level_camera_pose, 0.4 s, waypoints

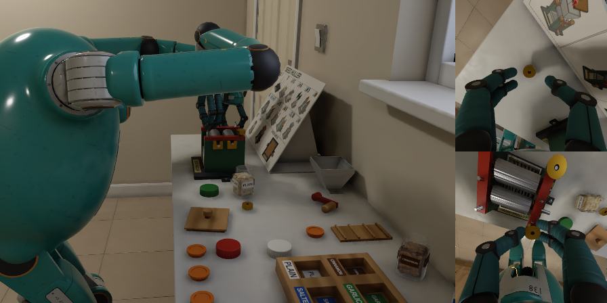R -49 308 1179, -1 100 -1, 50 0 -87, 17, tips 0 -17 145, 12 16 146, -12 18 146. L 22 413 1516, 0 100 0, 79 0 -62, 45, tips 0 32 145, 12 -31 147, -12 -30 147. Base. Camera 1284, 1 32 95, 100 -2 0
R488577545499600499550500413017t500500500i500500500m500500500 L506603629500600500579500438045t500500500i500500500m500500500 B500500500

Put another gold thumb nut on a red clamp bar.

R488579545498600499550500414001t500510496i500494498m500491497
